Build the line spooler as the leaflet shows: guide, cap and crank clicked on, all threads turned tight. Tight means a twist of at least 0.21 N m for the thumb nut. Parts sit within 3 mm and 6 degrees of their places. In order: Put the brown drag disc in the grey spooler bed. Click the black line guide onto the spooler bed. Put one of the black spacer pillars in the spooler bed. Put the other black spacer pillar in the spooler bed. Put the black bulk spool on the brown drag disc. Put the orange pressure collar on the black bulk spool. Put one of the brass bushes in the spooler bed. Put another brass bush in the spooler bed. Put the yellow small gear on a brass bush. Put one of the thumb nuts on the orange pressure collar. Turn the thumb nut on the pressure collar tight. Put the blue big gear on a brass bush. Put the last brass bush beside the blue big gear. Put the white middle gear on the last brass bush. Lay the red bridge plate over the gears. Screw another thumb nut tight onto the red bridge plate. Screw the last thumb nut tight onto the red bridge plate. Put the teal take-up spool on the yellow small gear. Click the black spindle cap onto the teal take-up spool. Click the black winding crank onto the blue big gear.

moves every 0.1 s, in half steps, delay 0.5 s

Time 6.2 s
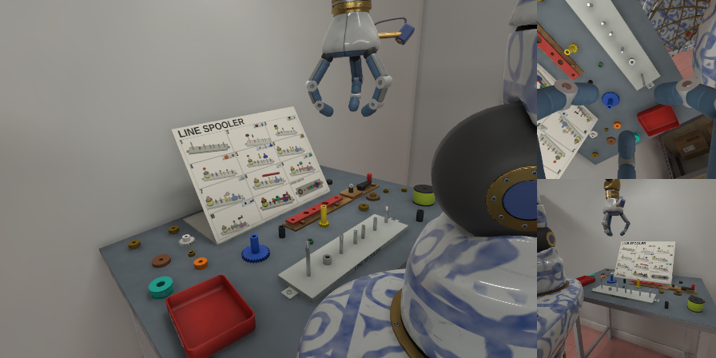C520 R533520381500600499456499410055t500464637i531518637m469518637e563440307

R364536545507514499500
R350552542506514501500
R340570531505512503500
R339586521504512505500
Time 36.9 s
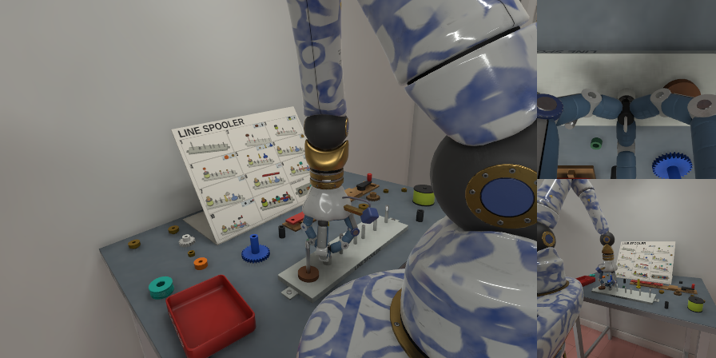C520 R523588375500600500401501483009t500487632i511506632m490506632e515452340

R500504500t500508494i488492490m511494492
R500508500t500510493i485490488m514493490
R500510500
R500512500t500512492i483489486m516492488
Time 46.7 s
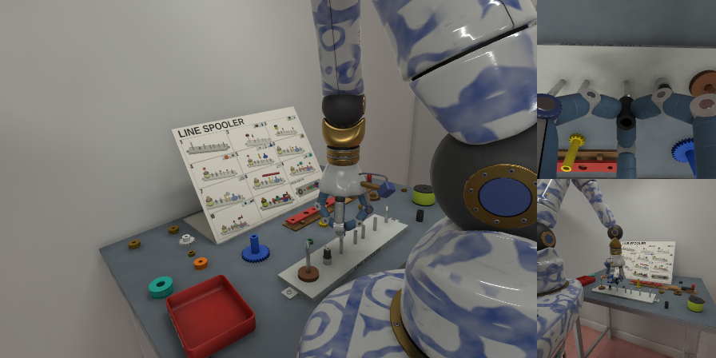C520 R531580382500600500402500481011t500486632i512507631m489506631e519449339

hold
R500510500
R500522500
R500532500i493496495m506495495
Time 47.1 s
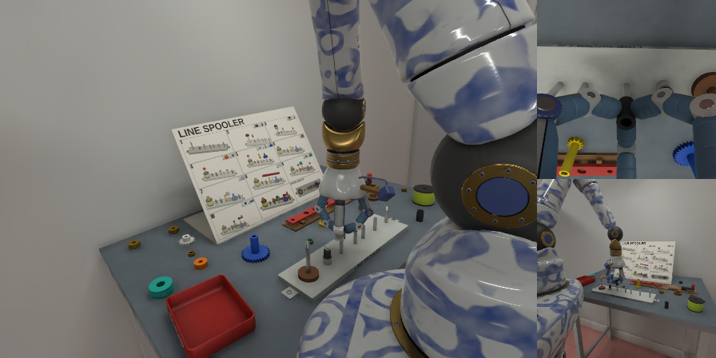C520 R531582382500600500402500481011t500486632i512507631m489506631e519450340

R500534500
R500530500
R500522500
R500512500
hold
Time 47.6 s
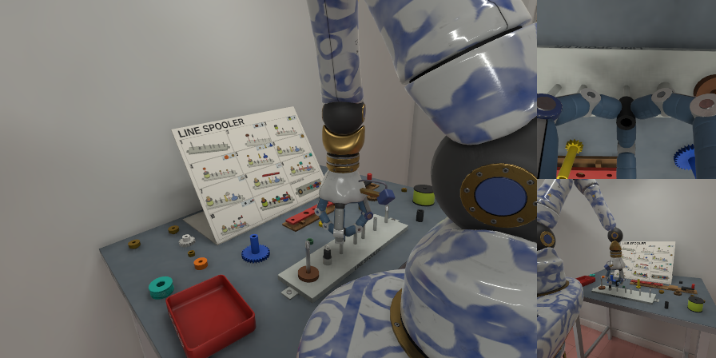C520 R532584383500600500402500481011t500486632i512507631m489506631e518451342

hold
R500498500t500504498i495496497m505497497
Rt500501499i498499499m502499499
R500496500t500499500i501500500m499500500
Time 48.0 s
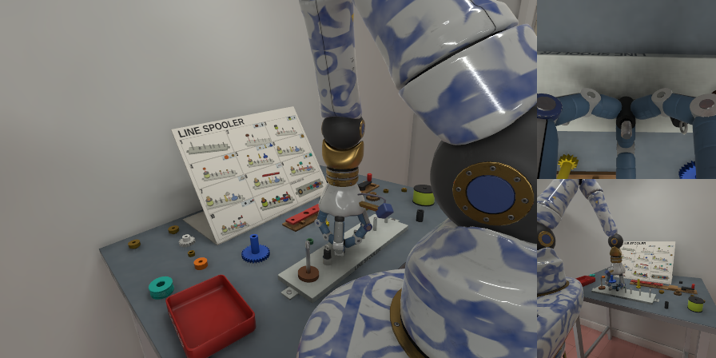C520 R532590382500600500402500481011t500486632i512506631m489506631e518455348

R500494500t500499500i501501500m499500500
R500476500t500498500i501501500m498501500
R500454500t500498499i502501499
R503428499500508500500t500497499i502501499m498501499
R510416503498518499500t500498500e508466429
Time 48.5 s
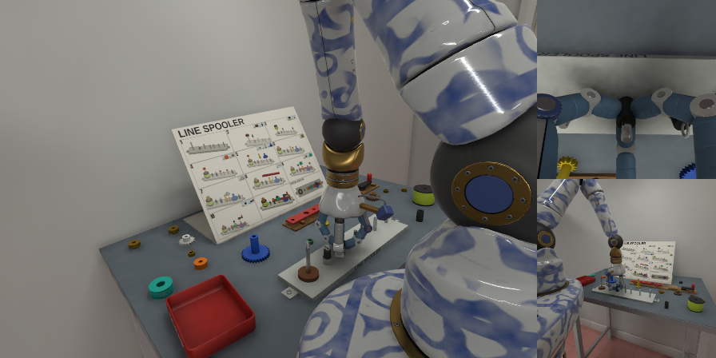C520 R532591382500600500402500481011t500486632i512506632m488506632e518455348

R537432521498522499500t500496501i504502501m496503501e511480460
R567458540498524499500i504502501m496503501e513498505
R588482552498524499500t500497501i503502501e511512541
R594496553498524499500e510520559
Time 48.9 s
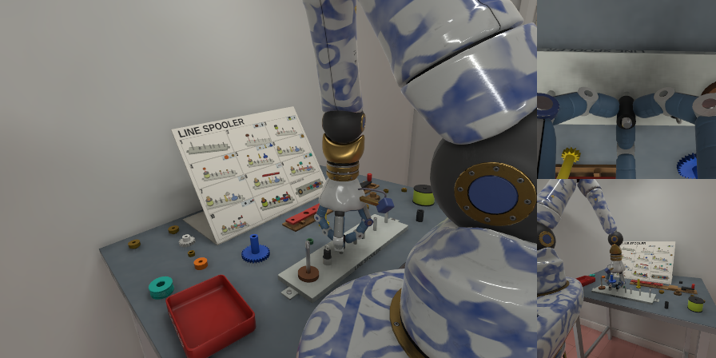C520 R531586383500600500402500481015t500483632i514508632m486507632e519452344

R594502553501524498500e514526565
R591504554501524498500i501501501e516530564
R591504554501524498500e521534565
R592506552501524498500e527536566
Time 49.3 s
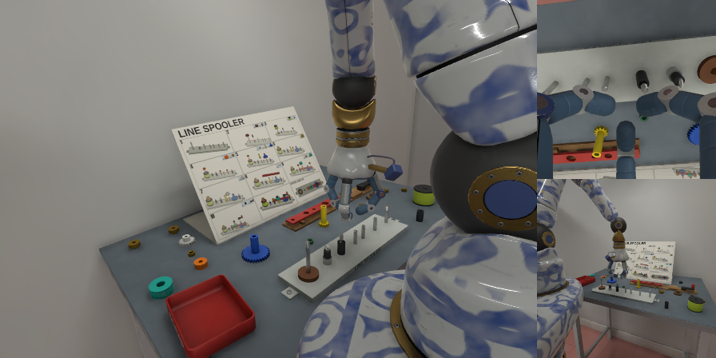C520 R539572387499600500400499495023t500480632i517509632m483509632e522448336

R592508552501524498500e531538563
R591510551503524499500e535542564
R583522549503522499500
R572536543503522499500
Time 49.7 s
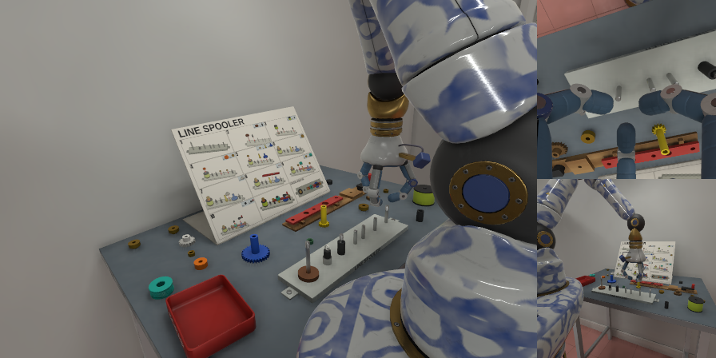C520 R558572398499600499401500513027t500478633i518511632m482510632e525453349

R548546529501520498500
R524542514501514498500
R507526504503508499500
hold
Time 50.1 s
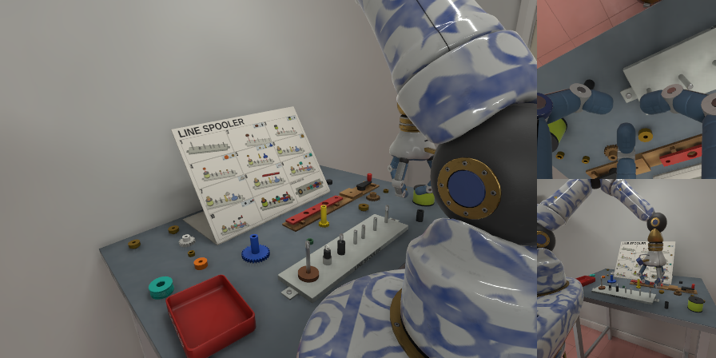C520 R577574409500600499405500530027t500478633i519511633m482510632e531461363

hold
hold
hold
hold
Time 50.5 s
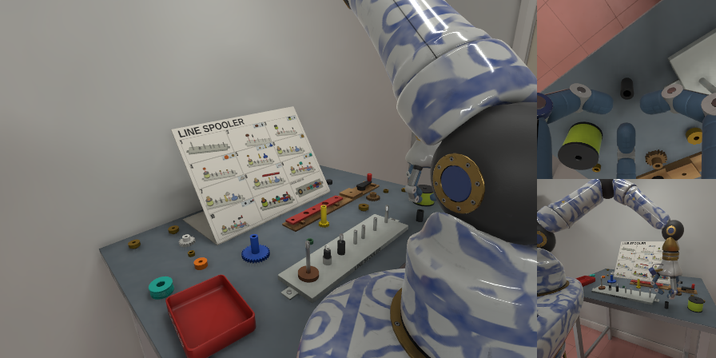C520 R588582415500600499410500543027t500478633i519511633m482510632e538471374

R496512502
R495526504
R496536502
R497538501t500501500i499499500
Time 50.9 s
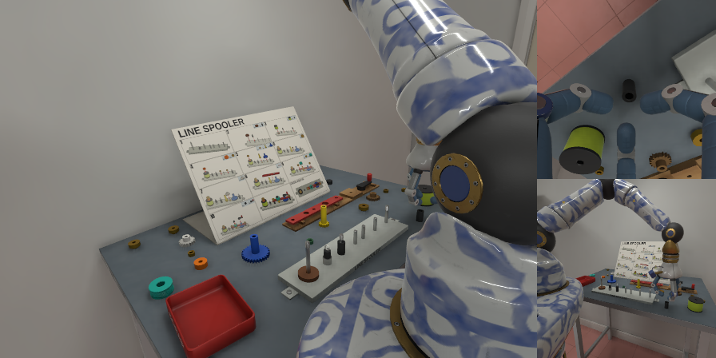C520 R589583415500600500410500544027t500478633i519511633m482510632e538471374

R500534500t500503499i496498498m503499499
R500526500500500500500t500501500i499500500m500500501
R500514500
Ri501500501m499500501
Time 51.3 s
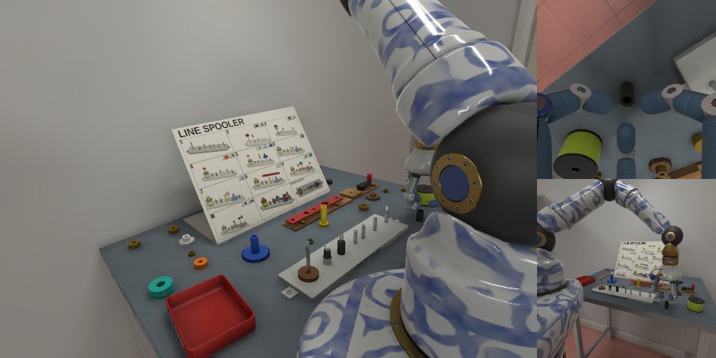C520 R588587416500600500410500544027t500478633i519511633m482510632e538473375

hold
hold
R500500500i499500500m501500500
R500502500t500503499i496498498m504498498
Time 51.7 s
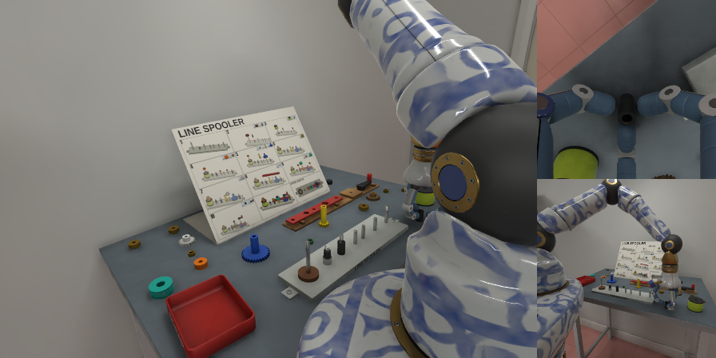C520 R588593416500600500410500544024t500480632i517510632m483510632e540476378

Rt500502500i498499500m502499500
Rt500505500i496497500m504498500
Ri497498501m504498501
Rt500504500i496498500m504498500
Rt500504500i495498500m505497500
Rt500499500i499500500m502499500
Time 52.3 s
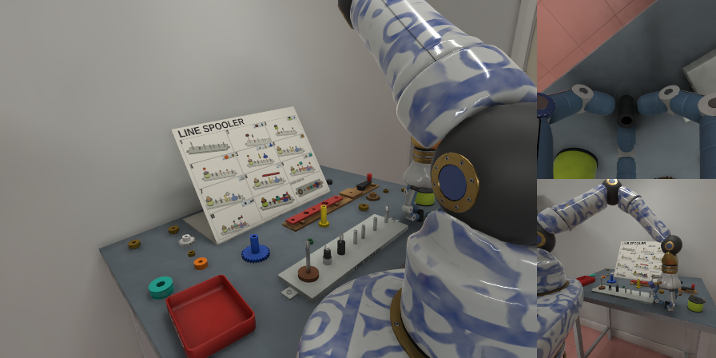C520 R588594416500600500410500544022t500481632i516509632m484509632e540477378

Rt500501498i497498497m504498497
Rt500504496i493496494m507496494
Rt500507496i491495493m509495493
Rt500506497
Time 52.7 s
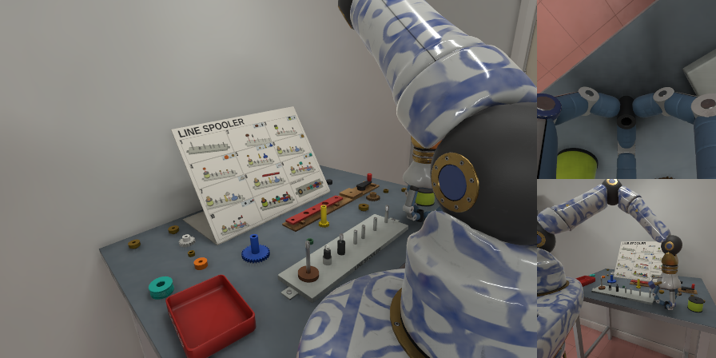C520 R588594416500600500410500544014t500485633i513507633m487507633e540477378

Rm507496495
hold
hold
R498482499500494500500e490494494
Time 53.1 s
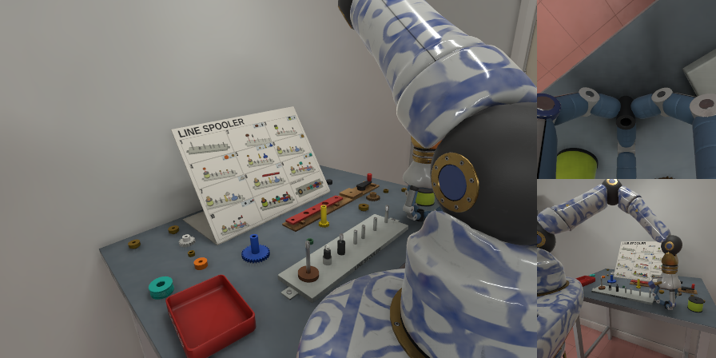C520 R588594416500600500410500544011t500485631i512507632m489506632e540477378

R492464498500486500500e486480485
R476450493500476500500
R459442491500468500500
R445440487498464499500
R437442485498462499500
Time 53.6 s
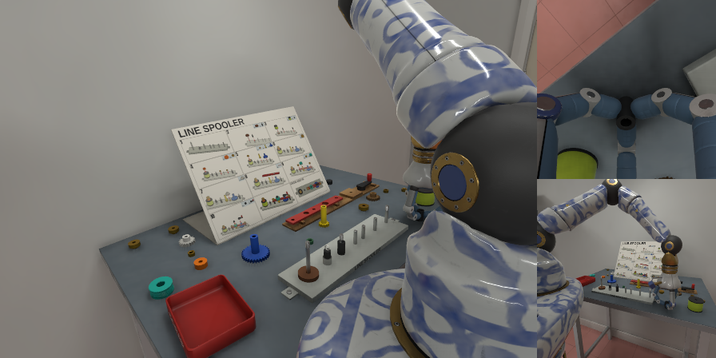C520 R588593416500600500410500544011t500486632i512506632m489506632e540477378

R435448484498462499500
R440458484499464502500
R453480490499466502500
R467500493497472501500
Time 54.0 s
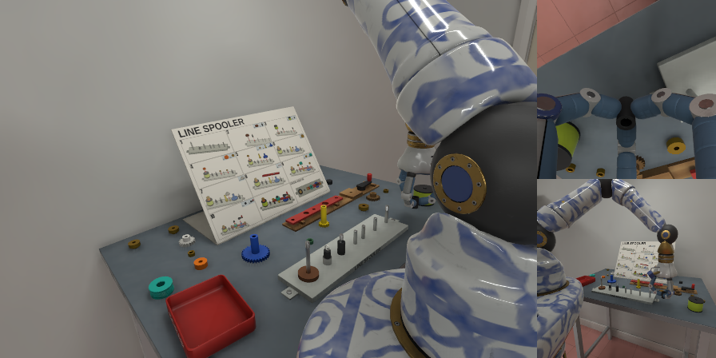C520 R582582415500600501403500526011t500486632i512507632m489506632e536470372

R483506497498484499500
R494502499500494500500
R500500500
hold
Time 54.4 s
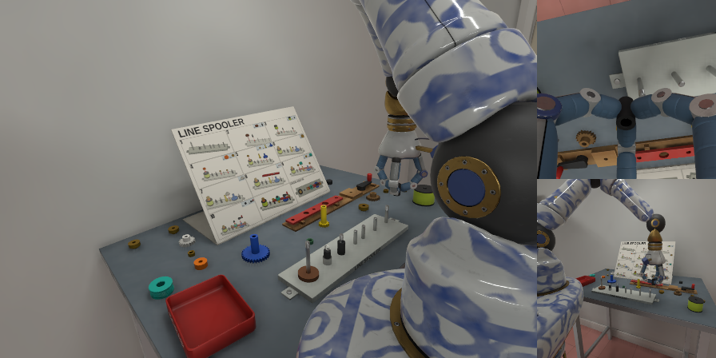C520 R569573412500600501400500499011t500486632i512507632m489506632e530460361

hold
R500504500
R499510502
R499512502499500502500
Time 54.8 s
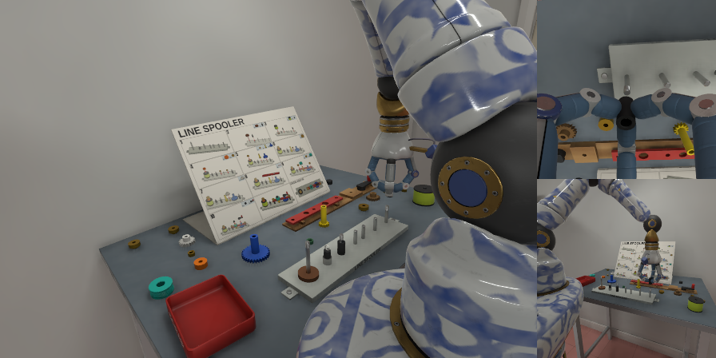C520 R566573411500600500401500488011t500486632i512506632m489506632e530458359

R499512502
R499512502
R496512502e493510508
R497510501
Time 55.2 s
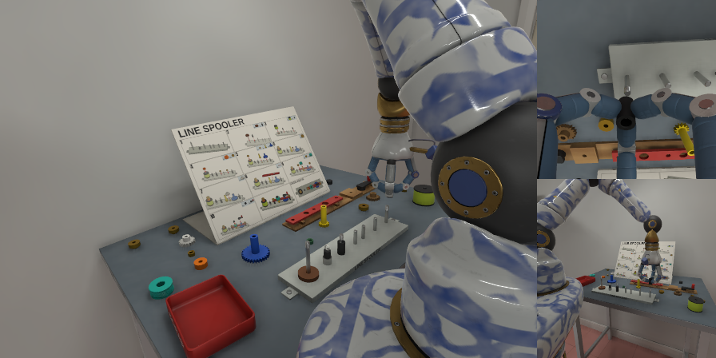C520 R566574411500600500401500489011t500486632i512506632m489506632e530458360

R498510499
R500510500i493495495m507495495
R499508502
R499506502
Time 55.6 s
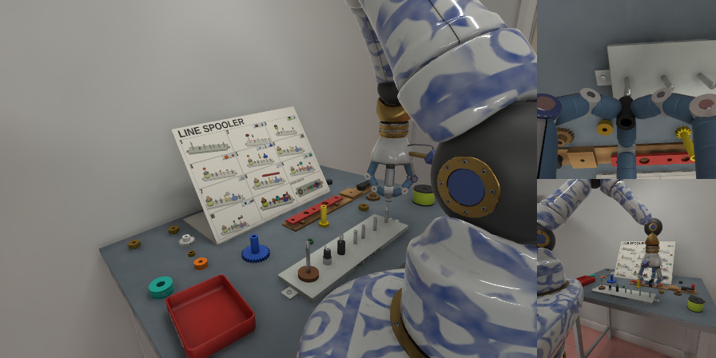C520 R565577411499600499401499489011t500486632i512506632m489506632e530460361

R500504500
R503504499
R501504498
R500508500
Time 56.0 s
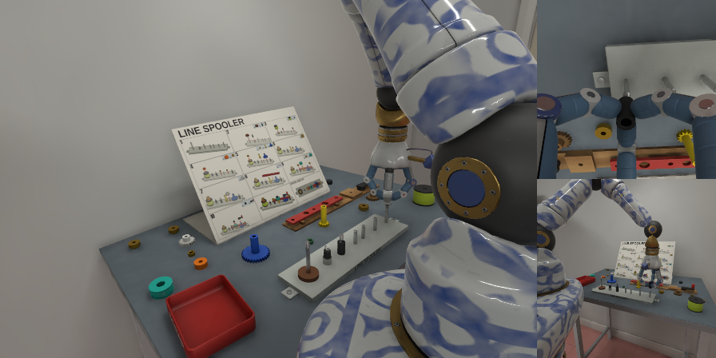C520 R565579411499600499401499489011t500486632i512506632m489506632e530461363

R500510500
R500508500
R500504500
hold
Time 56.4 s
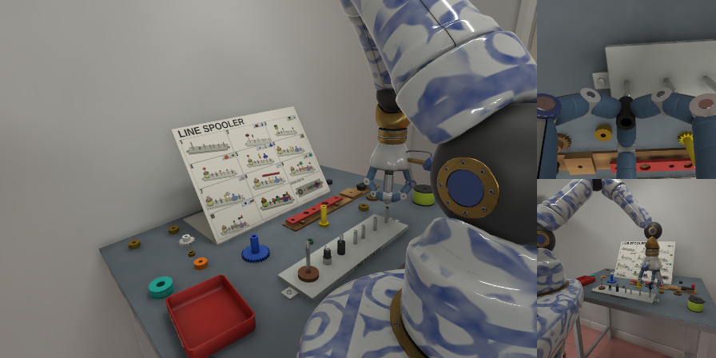C520 R565580411499600499401499489011t500486632i512506632m489506632e530462363

hold
hold
R499512502
R500524500
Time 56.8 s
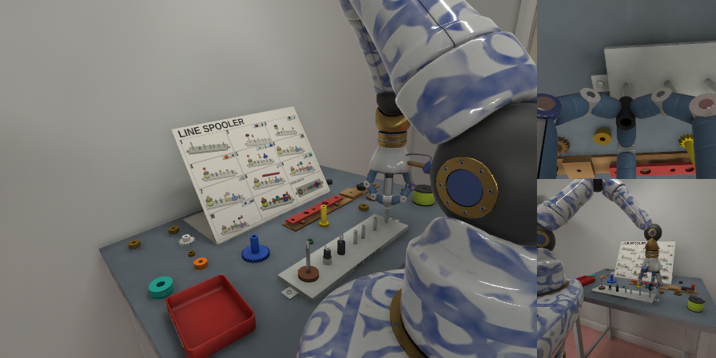C520 R565582411499600499401499489011t500486632i512506632m489506632e530463364

R500532500
R500534500
R499530502
R502522501
R502512501
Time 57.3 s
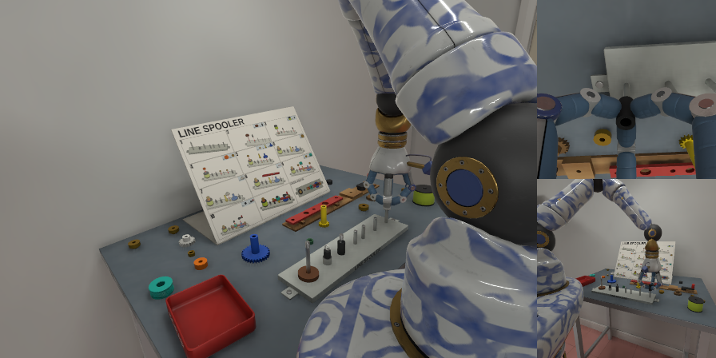C520 R565583411499600499401499489011t500486632i512506632m489506632e530463365

hold
hold
hold
R500498500t500503498i496498498m503497498
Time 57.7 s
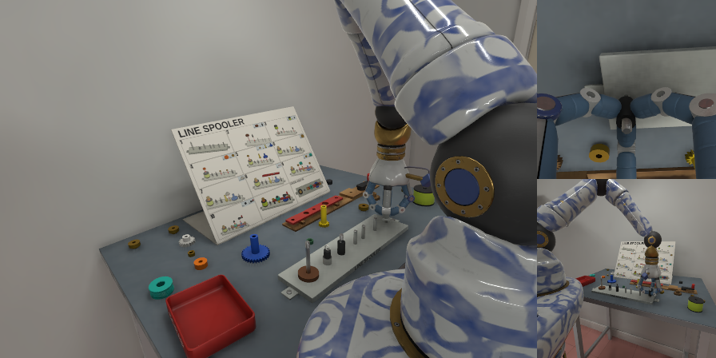C520 R565590411499600499401499489010t500486632i512506632m489506632e531467368

Rt500499500i499500500m501500500
R500496500i501500500m499500500
R500494500t500498500i501501500m499501500
R500476500i502501499m498501499
R502452501500504500500t500497499i502501499m498501499e489480478
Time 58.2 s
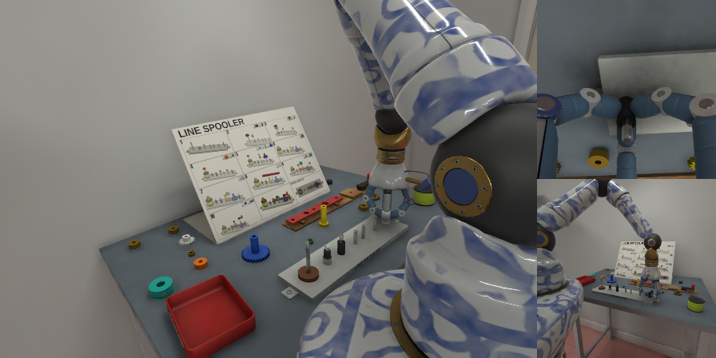C520 R565591411499600499401499489010t500486632i512506632m489506632e531467369

R502426501500514500500t500498500i503501500m497501500e485470466
R509414505500522500500i502501500m498501500e487468463
R535432527500526500500t500494501i506504501m493504501
R564462550497526501500t500488502i510507501m488507501
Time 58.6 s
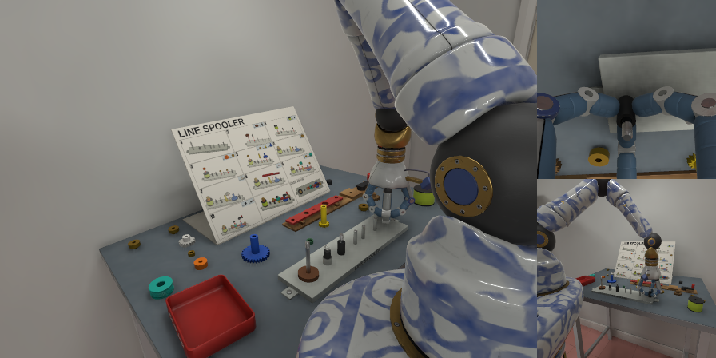C520 R565590411499600499401499489014t500484632i514507632m488507632e531467369

R581488564497526501500t500485504i514509506m484509506
R584502566500528500500t500485509i516510511m484510511
R584508566501528498500t500488510i511507510
R584510566501526498500e549566555
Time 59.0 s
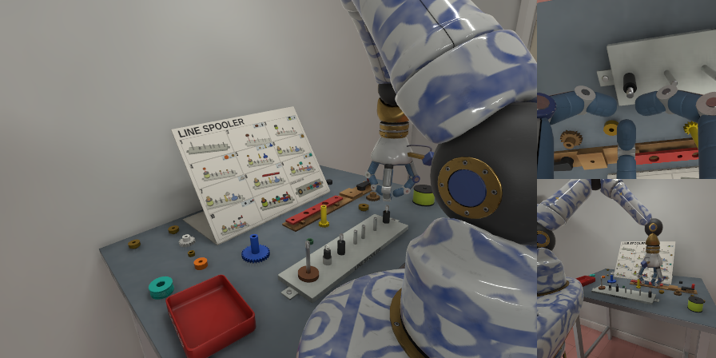C520 R567575413499600500400499500020t500481632i516508632m485508632e529461362

R583514565503526499500t500496503m498501502e554568551
R577520559503526499500e556568543
R556528543503524499500t500499499
R535532527503518499500
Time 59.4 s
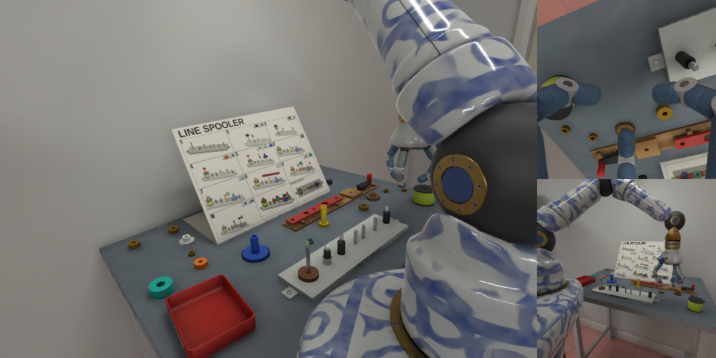C520 R581572424499600499401499517052t500466637i530517638m470517638e536468371

R515522513503510499500
R504508505503504499500
hold
hold
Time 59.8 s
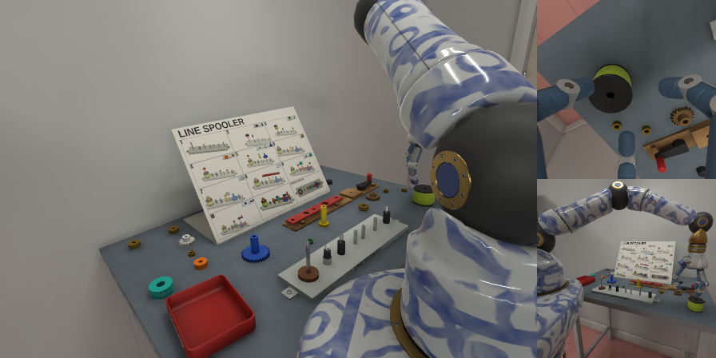C520 R600576439499600499407500537067t500458644i536521644m464521644e547482382

R500514500
R497530501
R497542501
R499544502t500501500
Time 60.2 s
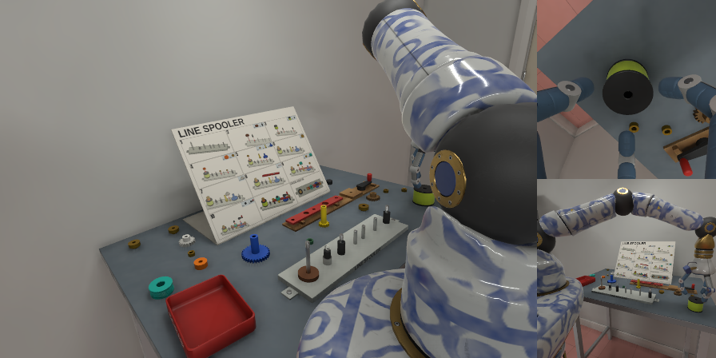C520 R603579441500600500410500544067t500458643i536521644m464521644e551488385

R500538500501502498500t500504499i496497499m505497499
R498528499t500502499i499499498m501499498
R498514499t500503499i496498499m504497499
R500504500t500506498i493496498m507496498
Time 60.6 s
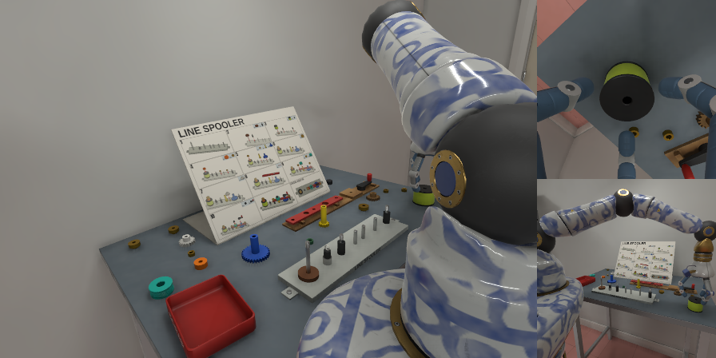C520 R602584441500600500410500544067t500458643i536521644m464521644e551490385

Rt500499499i501501499m499501499
Rt500497500
Rt500498498i505503500m498501497
R500500500t500503498i499499499m501499499
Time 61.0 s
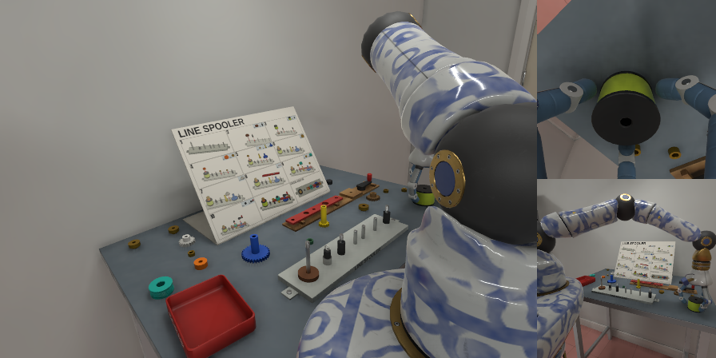C520 R602591441500600500410500544062t500461642i534519643m467519643e552493387

R500502500t500506498i493496498m507496498
Rt500502497i496498494m503498495
Rt500502495i498499494m502499494
Rt500501499i501501500m498501500
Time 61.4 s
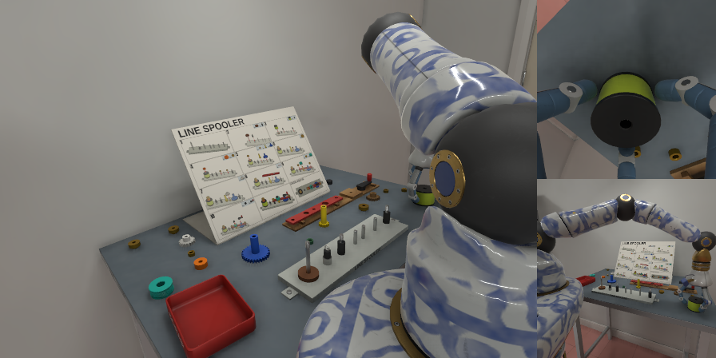C520 R602591441500600500410500544061t500461642i533519642m467519641e552494387

Rt500503502i496498502m504498502
Rt500507502i490494500m510494500
Rt500510496i487492494m513492494
Ri488493493
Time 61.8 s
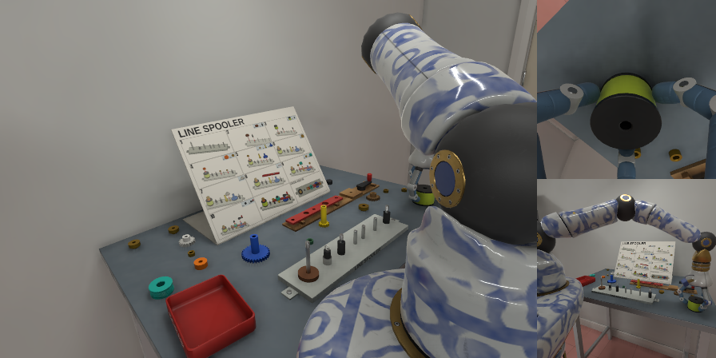C520 R602591441500600500410500544053t500465638i530517638m471517637e552494387

Rm511494493
hold
Rm510494495
R500496500i489494495
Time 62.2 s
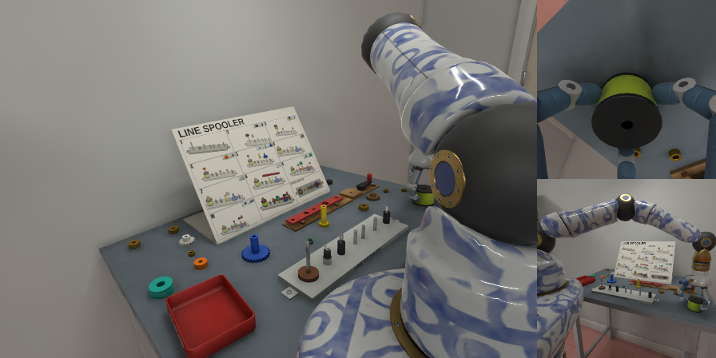C520 R602591441500600500410500544050t500467639i529517639m472516638e552494387

R500476500
R496452495
R473440478500496500500e468450480
R448442457500492500500e447432468
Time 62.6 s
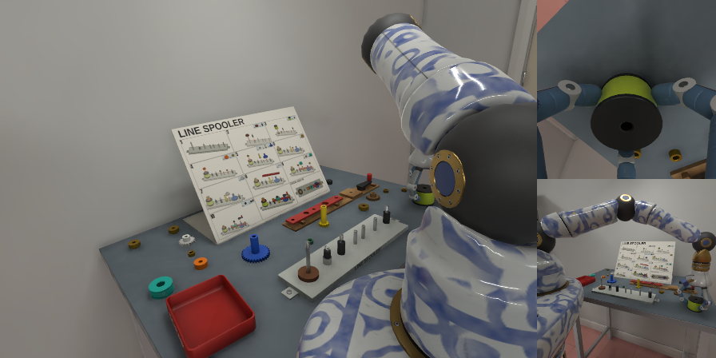C520 R602591441500600500410500544049t500467637i529516637m472516636e552494387

R428456441500486500500e437426457
R419468431499484502500e436426450
R416476429497484501500e441432446
R414478428497482501500e444436441
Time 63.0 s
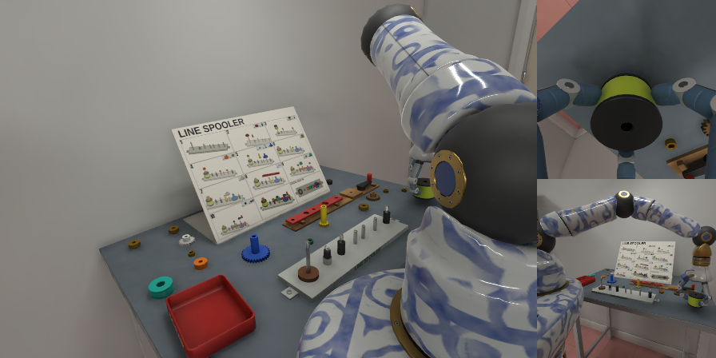C520 R601585440500600500410500544049t500467637i529516637m472516636e551491386

R412480428497482501500
R414480428497482501500
R414480428497482501500
R414480428497482501500
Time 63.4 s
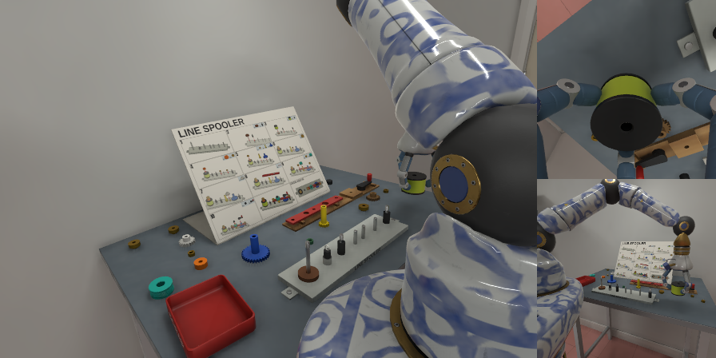C520 R587576428500600502406500535049t500467637i529516637m472516636e539476377

R414480428498484499500e469454421
R414480428498482499500e473458418
R414480428497482501500e485462416
R414480428497484501500e497464416
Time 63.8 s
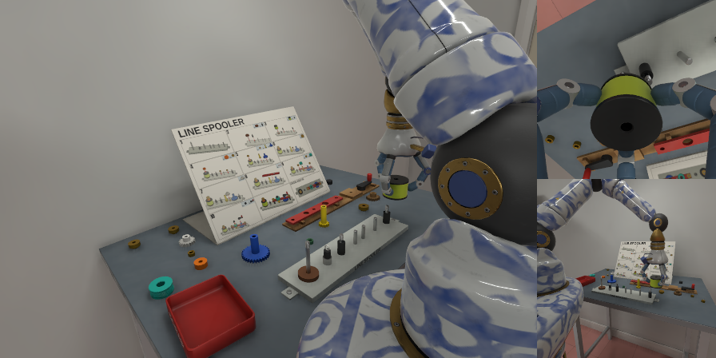C520 R569572413500600501403500523049t500467637i529516637m472516636e528462363

R414480428497484501500e507466414
R414480428497482501500e517468418
R414478428499482502500e530472423
R416480429499482502500e541474431
